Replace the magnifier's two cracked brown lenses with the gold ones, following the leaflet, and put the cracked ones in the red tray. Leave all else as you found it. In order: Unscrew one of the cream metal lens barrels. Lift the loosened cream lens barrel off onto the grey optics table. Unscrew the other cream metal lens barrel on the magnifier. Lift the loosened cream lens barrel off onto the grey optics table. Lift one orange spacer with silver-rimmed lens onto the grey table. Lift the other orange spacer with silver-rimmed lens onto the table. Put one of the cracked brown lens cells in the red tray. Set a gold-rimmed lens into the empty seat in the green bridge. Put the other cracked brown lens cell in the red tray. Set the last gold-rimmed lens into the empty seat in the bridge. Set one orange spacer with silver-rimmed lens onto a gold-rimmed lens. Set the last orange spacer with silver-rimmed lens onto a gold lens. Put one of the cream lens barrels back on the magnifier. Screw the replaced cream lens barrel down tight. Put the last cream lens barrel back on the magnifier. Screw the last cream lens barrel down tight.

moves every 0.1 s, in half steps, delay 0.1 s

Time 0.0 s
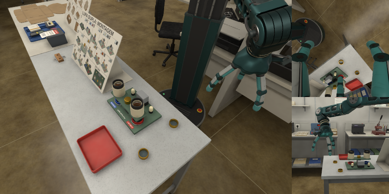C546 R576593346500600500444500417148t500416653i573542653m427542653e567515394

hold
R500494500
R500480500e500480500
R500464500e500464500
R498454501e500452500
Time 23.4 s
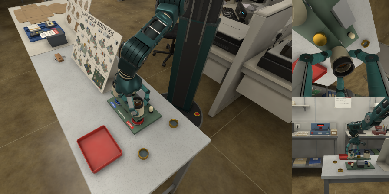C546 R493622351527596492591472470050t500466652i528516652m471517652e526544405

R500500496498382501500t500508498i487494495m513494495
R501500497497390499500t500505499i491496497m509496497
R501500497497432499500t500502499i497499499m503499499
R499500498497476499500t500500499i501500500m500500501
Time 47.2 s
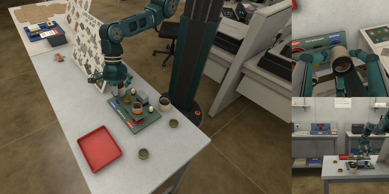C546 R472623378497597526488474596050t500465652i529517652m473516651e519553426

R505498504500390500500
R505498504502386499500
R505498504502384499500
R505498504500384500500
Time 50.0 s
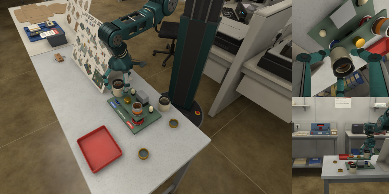C546 R472623379483596480437473427064t500460652i535520652m464521652e517550423

R501500497499614498500
R501500497500616500500
R499500498500616500500
R498500497499616498500
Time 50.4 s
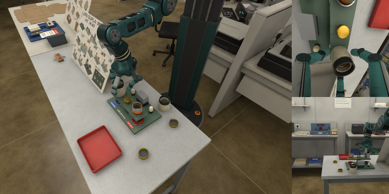C546 R472623379473596500404473500065t500459652i535520652m464521652e517550424

R498500497499616498500
R498500497500614500500
R497500499500614500500
R497500499498616501500t500501501i498499500m502499500
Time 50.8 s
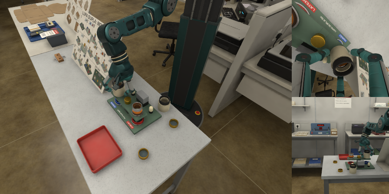C546 R472623378483596521437474573065t500459652i535520652m464521652e517551425

R497500499498616501500i497498500m503498500
R497500499498606501500t500506499i491495498m508495498
R499500498498566501500t500504500i497498500m503498500
R502500499500524500500t500505500i497498500m503498500
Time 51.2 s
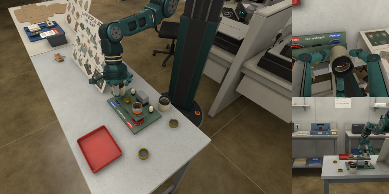C546 R472623378501597526501474597054t500463652i530517652m470517651e519553426

Rt500501500
Rt500506498i489494497m509495498
Rt500512496i482490493m515491494
Rt500514496i480489492m517490494
Rm515491494
hold
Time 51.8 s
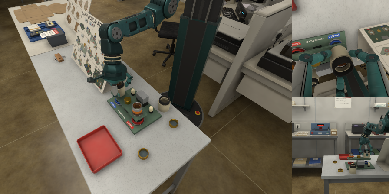C546 R472623378501597526503474597050t500465652i529517652m473516651e519553426

R500500500
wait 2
R503500501500452500500
R505500501500404500500
R506500503500386500500
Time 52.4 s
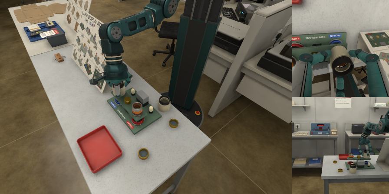C546 R472623378492597524470474592050t500465652i529517652m473516651e519553426

R505500504502386499500
R505500504502384499500
R505500504500384500500
R505500504500384500500
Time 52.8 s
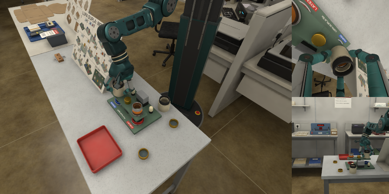C546 R472623379476597509410474536050t500466652i529517652m473516651e517551425

R503500505503386501500m515493494
R503500505503386501500m515493494
R503500505503384501500m515493494
R501500506501384502500i480489492m516493494
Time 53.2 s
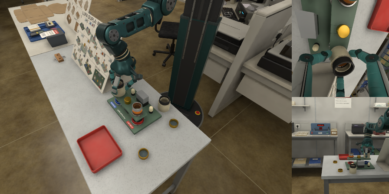C546 R472623379477597488414474455050t500466652i529517652m472516651e517549423

R501500506501384502500m516493494
R500500504501384502500m517493494
R500500504503384501500m517493494
R498500504501384502500m518493494
